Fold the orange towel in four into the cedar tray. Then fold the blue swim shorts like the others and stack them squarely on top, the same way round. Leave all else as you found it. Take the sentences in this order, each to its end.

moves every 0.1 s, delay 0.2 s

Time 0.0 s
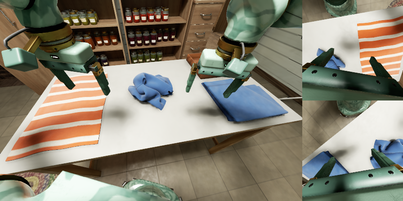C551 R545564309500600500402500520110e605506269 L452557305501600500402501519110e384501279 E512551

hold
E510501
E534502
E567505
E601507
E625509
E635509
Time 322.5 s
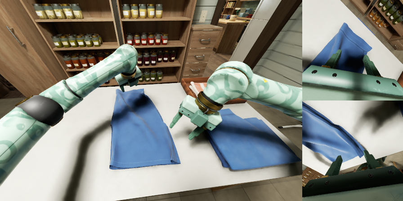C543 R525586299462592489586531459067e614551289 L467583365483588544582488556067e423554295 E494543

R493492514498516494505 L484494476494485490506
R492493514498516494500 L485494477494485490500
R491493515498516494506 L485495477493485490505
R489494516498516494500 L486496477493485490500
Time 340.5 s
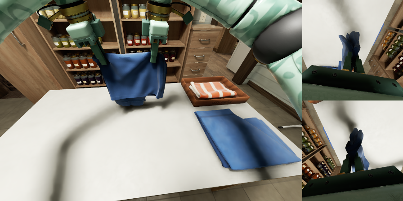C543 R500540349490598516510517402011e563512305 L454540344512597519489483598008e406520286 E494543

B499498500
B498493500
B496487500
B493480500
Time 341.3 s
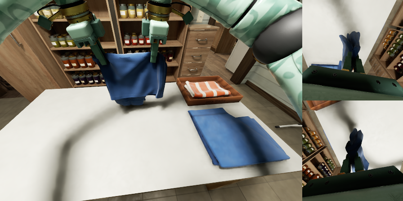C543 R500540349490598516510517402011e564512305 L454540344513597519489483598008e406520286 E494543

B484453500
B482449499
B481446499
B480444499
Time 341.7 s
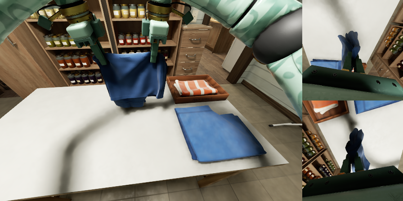C543 R500540349490598516510517402011e563512305 L454540344512597519489483598008e406520286 E494543

B480441499
B480440499
B479440499
B479441499
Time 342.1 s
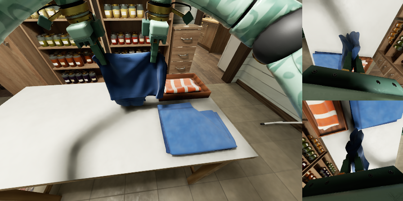C543 R500540349490598516510517402011e560512306 L454540344512597519489483598008e403520287 E494543

B480442499
R500499499 B481444499
B482447499
B483450499
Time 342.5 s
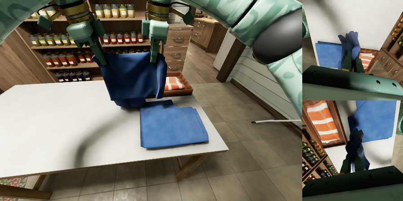C543 R500540349490598516510517402011e560512306 L454540344512597519489483598008e402520287 E494543

B484454499
B485459500
B488465500
B490470499
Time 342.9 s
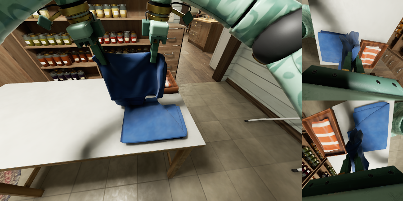C543 R500540349490598516510517402011e563512305 L454540344512597519489483598008e405520286 E494543

B492476499
B494482500
B496488500
hold
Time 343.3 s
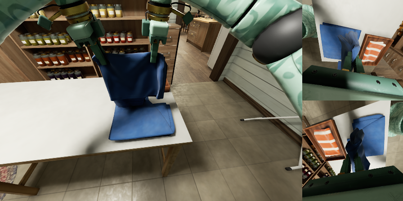C543 R500540349489598516510517402011e562512305 L454540344512597519489483598008e404520286 E494543

hold
hold
hold
hold
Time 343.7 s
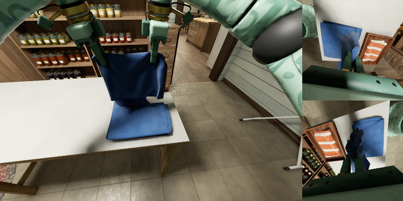C543 R500540349490598516510517402011e564512305 L454540344512597519489483598008e406520286 E494543

hold
hold
hold
hold
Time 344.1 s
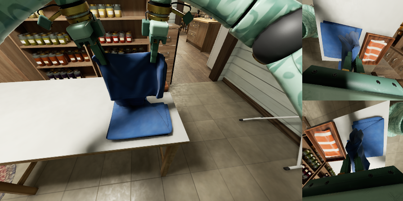C543 R500540349490598516510517402011e563512305 L454540344512597519489483598008e406520286 E494543

hold
L500499499
hold
hold
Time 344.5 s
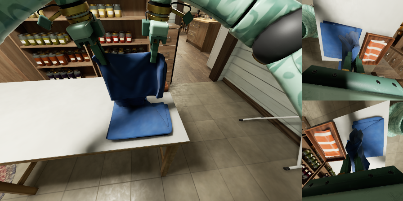C543 R500540349490598516510517402011e563512305 L454540344512597519489483598008e406520286 E494543

hold
hold
hold
hold
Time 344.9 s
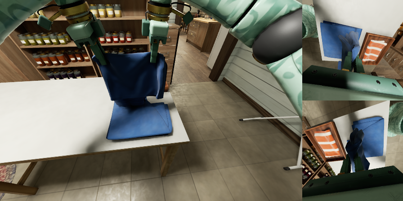C543 R500540349490598516510517402011e563512305 L454540344512597519489483598008e406520286 E494543

hold
hold
hold
R500498504501500500500 L500498504501500500500
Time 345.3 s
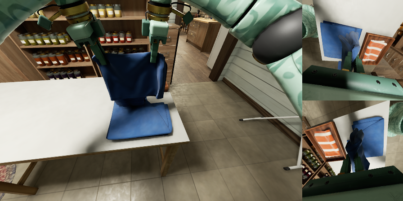C543 R500540349490598516510517402011e563512305 L454540344512597519489483598008e406520286 E494543

R501498510502500500500 L501497509502500500500
R501497517503499500500 L501497516503500500500
R501497522504499501500 L501497521504499501500
R500497524504499501500 L501498523504499501500
R500498524505499501500 L501498523504499501500
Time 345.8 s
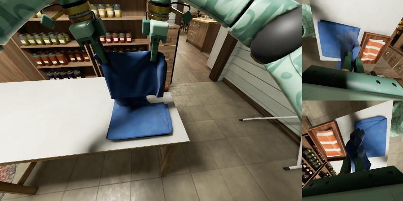C543 R500540352490598517511518402011e561512305 L454540347512597520489481598008e408520287 E494543

R498498524505500501500 L499498523505500500500
R498499524505500501500 L498499524506500501500
R497500524506500500500 L498501524506500501500
R498502524507500500500 L498502523506499501500
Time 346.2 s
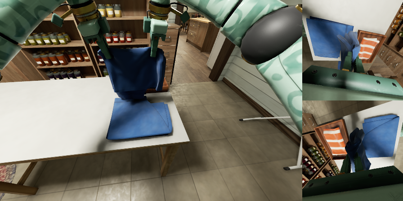C543 R500539363488597522512524404011e556512305 L454539357511596525488477597008e415521290 E494543

R498503522506500501500 L498502521506499500500
R498503519505500501500 L499503519506500500500
R498502514505500500500 L499503515505500500500
R498501509504500500500 L499501510504500501500
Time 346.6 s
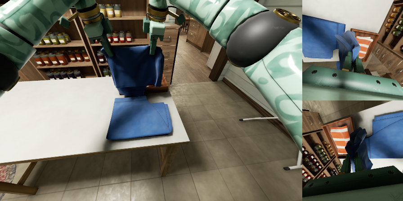C543 R499540374487595530512531406011e549514305 L452540368510594532488469594008e421522292 E494543

R500500504 L499499504
hold
L500499499501500500500
hold
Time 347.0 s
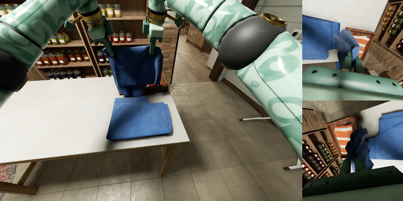C543 R498541379487593534512536407011e546515305 L452541373509593536489465593008e423523293 E494543

hold
hold
hold
R500498499
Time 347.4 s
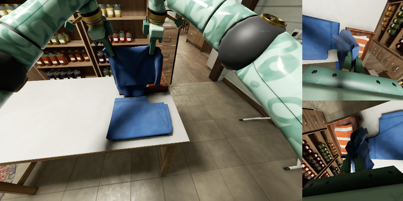C543 R498542379487593534512536407011e546515305 L452542373509592537489464593008e423524293 E494543

hold
hold
R500498498
hold
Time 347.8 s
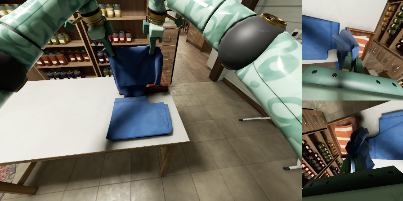C543 R498541379487593534512536407011e546515305 L452541373509592537489464593008e423524293 E494543

hold
hold
R500499499 L501499499
R500503499 L501502498
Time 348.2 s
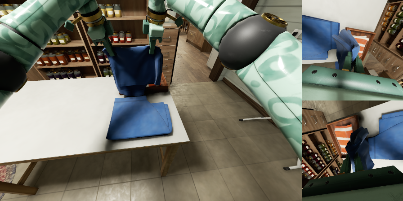C543 R498541379487593534512536407011e546515305 L452541373509592537489464593008e422524293 E494543

R500507499 L501507498
R501512498 L500512497
R501515496 L500515496500500499500
R501515494 L500515495
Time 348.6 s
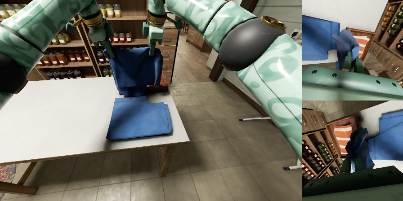C543 R498544379487593534512536407011e547516305 L452544372509592537489464593008e422525293 E494543

R501515493 L500514494
R501514492 L500513492
R501514490499500500500 L501513490499500500500
R501512488 L501513488
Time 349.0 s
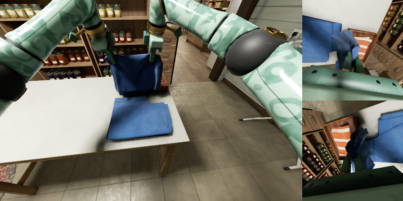C543 R498550376487593535512536407011e554520307 L452550371510592537488464593008e417530293 E494543

R502512486498500500500 L501512487
R502511485 L501511486499500500500
R502511485 L502510485
R502510485499500500500 L502510485499500500500
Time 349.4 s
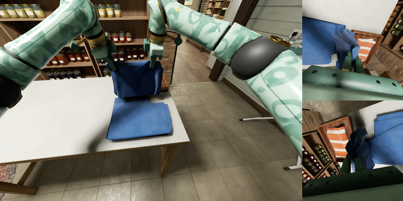C543 R499556372487593533511535407011e560523309 L453556366510593536488465593008e412534292 E494543

R501510485 L502509485499500499500
R502508485499500500500 L501509484
R502508484 L501508483499500500500
R502507483498500500500 L501507483
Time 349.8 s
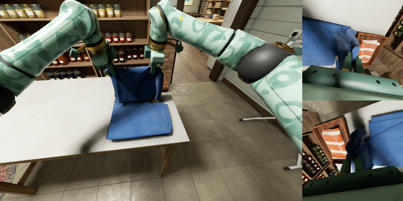C543 R499561366487594532512534407011e565526309 L454561360510593535488466593008e407537290 E494543

R502506482 L502506483499500500500
R502505483 L501505483
R502505483 L501504483499500500500
R502504484499500499500 L501503484499500500500
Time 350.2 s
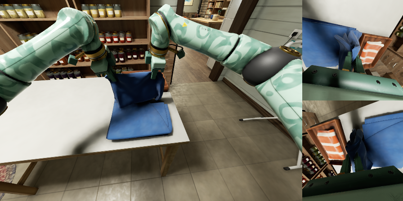C543 R500564359487594531511532406011e570528309 L454564353510593534488467594008e402539288 E494543

R501503485 L502503486499500500500
R501501489499500500500 L501502489499500500500
R501501492 L501501492
R501500495 L501499495
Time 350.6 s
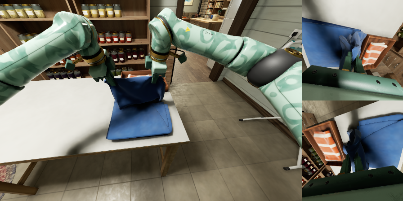C543 R501566353487594530512532406011e573529309 L455566348510594533488468594008e399539286 E494543

hold
hold
hold
hold
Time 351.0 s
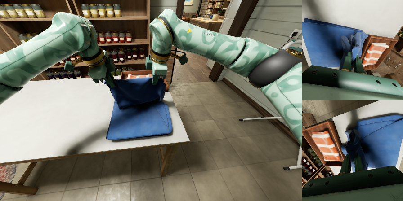C543 R501566351487595530512531406011e574530309 L455566345510594533488469594008e398539285 E494543

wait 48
R500500497 L500500496
R500501493 L500501493
R501502489501500500500 L500502489
R501503487 L500503487501500500500
R501504486501500500500 L501504485
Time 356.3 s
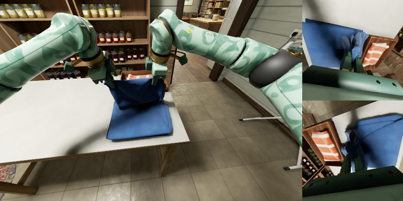C543 R501566350487595530512531406011e575530309 L455566344510594533488469594008e397539284 E494543

R501505486501500500500 L501505486501500500500
R502505486502500500500 L501505486502500500500
R502505486 L501505486
R502505487501500500500 L501505487501500501500
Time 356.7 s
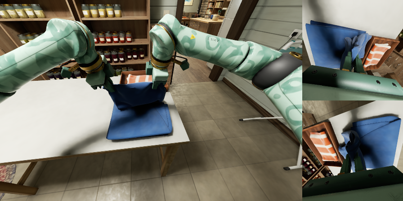C543 R502568345487594531512533406011e577531308 L456568339510594534488467594008e394540282 E494543

R501505489501500500500 L501504489501500501500
R501504492 L501503492
R500502494501500500500 L500502494501500500500
hold
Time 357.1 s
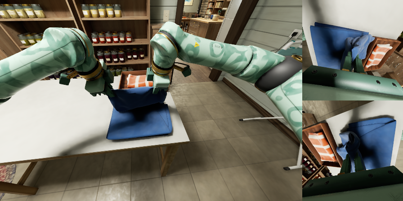C543 R502571340487593533511535407011e580533308 L456571334509593536488465593008e392541281 E494543

hold
R501499499
hold
hold
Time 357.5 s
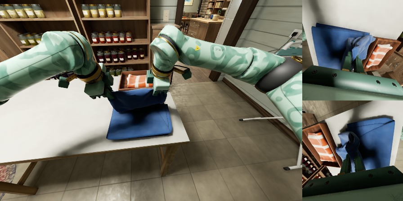C543 R502572339487593534511536407011e580533308 L456572333509593537488464593008e391542280 E494543

hold
R500502496501500500500 L501502496501500500500
R501505493502500500500 L501505493502500500500
R502508490504500500500 L501508490504500500500
R502510487504500500500 L501511487505500500500
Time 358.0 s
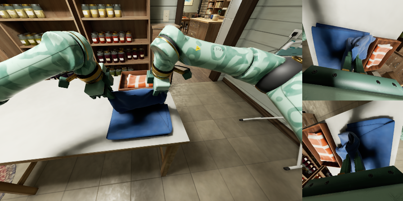C543 R502572338487593534511536407011e581533308 L456572332509592537488464593008e391542280 E494543

R502513486504500500500 L501512486505500500500
R502513486504500500500 L502513486504500501500
R502513487505500500500 L502513487504500501500
R502514487505500500500 L501514487504500501500
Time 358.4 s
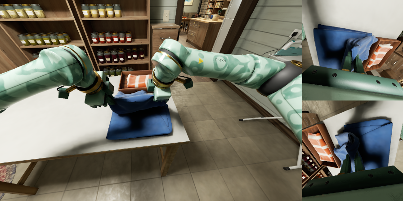C543 R503576334486591539511540409011e583536307 L457576328509590542488459591008e388545278 E494543

R501514487504500500500 L501514488504501500500e496515494
R501514488504500500500e502512500 L501514488504501500500
R502515488504500501500e502512499 L501515488505500500500
R502515488504500501500e502510499 L501515489505499501500
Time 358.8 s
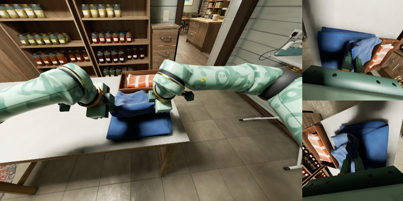C543 R504583328486588546511547413011e584539307 L458583323508588548489453588008e387550276 E494543

R501514488505500500500 L502514489505500501500
R501515489505500500500 L501515488504500501500
R501515489 L501515488503500500500
R501514489502500500500e497496501 L501514488503500500500
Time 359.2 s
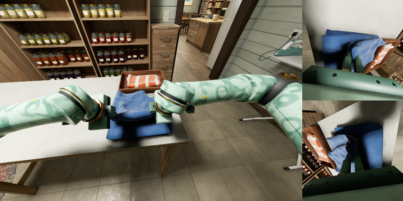C543 R504589324485585551511553416011e584544307 L458589318507584553490447584008e386555273 E494543

R501513489502500500500e496486502 L501513489
R501511490502500500500e495484502 L500511491502500500500
R501508492e496488502 L501509493
R501505495501500500500e496491501 L501506495501500500500
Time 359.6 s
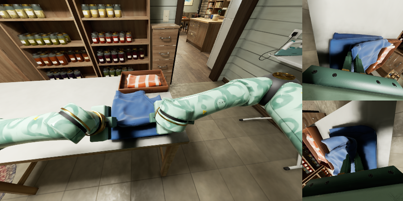C543 R505595320485582555511556418011e583543307 L459595314507582557490444582008e385560271 E494543

R501503497e500494501
L500500498
hold
hold
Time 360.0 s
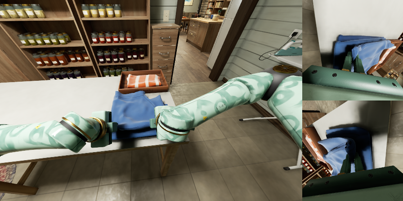C543 R505598317485581556511558419011e582539308 L459598312507581558490443581008e385563270 E494543

hold
hold
hold
L500500499
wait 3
R500500497 L500501498
R500501495499500500500 L500501496
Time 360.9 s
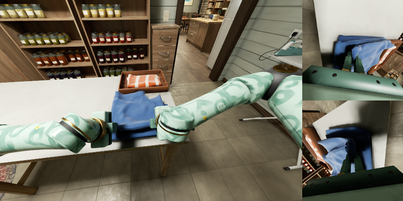C543 R505598317485581556511558419011e582539308 L459598311507581558490443581008e385563270 E494543

R500502493498500500500 L500502493499500500500
R501502492498500501500 L500503492498500500500
R501503492498500501500 L501504492
R501503493498500500500 L501503492498499501500
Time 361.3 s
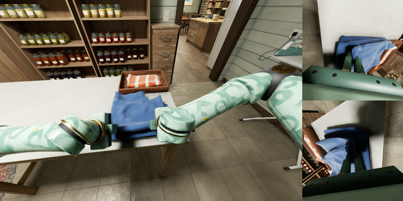C543 R505599315485582555511556418011e581539308 L459599310507582557490443582009e385563270 E494543

R500502494 L500503494
R500501495 L500502496498500500500
L500502497
hold
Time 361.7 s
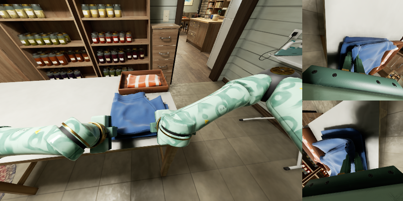C543 R505600313484583553510555417012e581540308 L459600308506582556490444582009e385563270 E494543

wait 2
R500500499 L500501498
R500500499499500500506
R500499500 L500500499
R500497501499500500510 L500499500498500500510
R500497502499500500505 L500498500498500500509
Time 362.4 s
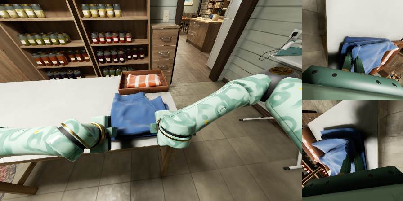C543 R505600313484583553510555417013e581540308 L459600307507583556490445583009e385563270 E494543

R500497502499500500504 L500498501498500500508
R500497502 L500497502
R500497502500500500509 L500497502499500499513
R500497502500500500500 L500497501
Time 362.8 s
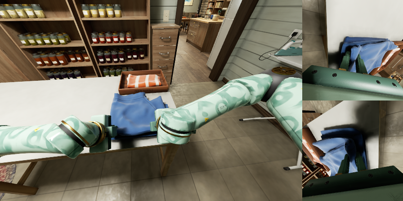C543 R505599313484584551510553416027e582540308 L459600308507584554490446584023e385562270 E494543

L500498500499500500500
R500498500
R500499500
hold
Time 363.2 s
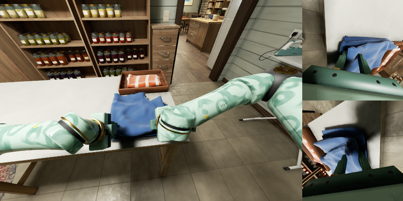C543 R505599314484584551510553416036e582540308 L459599308508584553489447584036e385561271 E494543

hold
hold
hold
R500501500
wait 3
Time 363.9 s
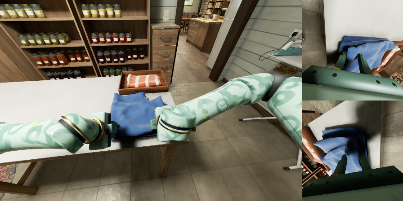C543 R505599314484584551510553416036e582540308 L459599308507584553490448585036e385561271 E494543

R501493498498500500500 L500494497498500500500
R501486496496500499504 L499487496496500499504
R502480494494500499500 L499480495495500499500
R502476494492500499503 L499476495493500499503
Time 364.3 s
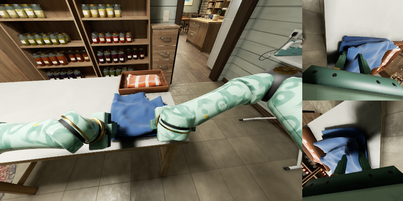C543 R505598314484585550511552415036e583539308 L459598308507585552489449585036e385560271 E494543

R503475496492500499500 L498475496493500500500
R505477499493500499504 L495476499493500500504
R508478502494500499500e511487495 L492478500494500499500
R511478503494500500503e514488493 L489479501494500499503
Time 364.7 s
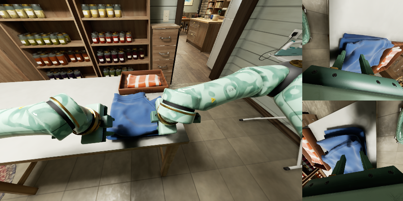C543 R506589312486590541511543410043e584535307 L459589306508589545488456589043e384552273 E494543

R514479504494500500500e517490492 L485480501495500499500
R517480506495500499503e517490491 L483480503495500500503
R519482508495500499500 L479481504494500500500
R522482509494500499504 L476482505494500500504
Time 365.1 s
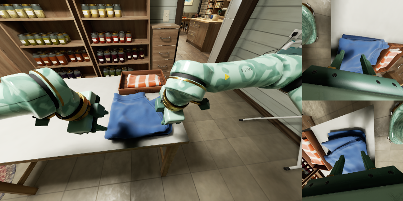C543 R510581313486593534512536407050e590530304 L455581307509592538488463592050e381544270 E494543

R525484511494500499500 L473484506495500499500
R526485514495500499500 L472485507495500499500
R525487514495501500500 L472487508495500500500
R524490513496501500503 L474490508496500500503
